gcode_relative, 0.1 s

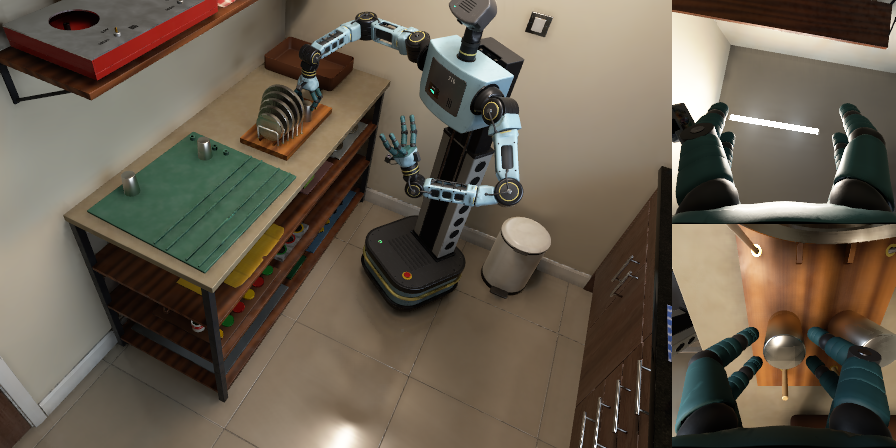R 443 -434 944, 1 1 -100, 58 -81 0, 50, tips 19 -33 131, 19 33 131, -19 34 131, -19 -33 131. L 412 133 1190, 23 -45 86, 90 43 -2, 112, tips 19 66 131, 19 -66 131, -19 -66 131, -19 66 131. Base. Camera 1330 1183 2128, -40 -57 -72, -87 48 10

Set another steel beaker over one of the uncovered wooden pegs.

T1 G91 G1 X-5.0 Y15.4 Z6.1 A0.0 B-0.7 C1.1 S50.2
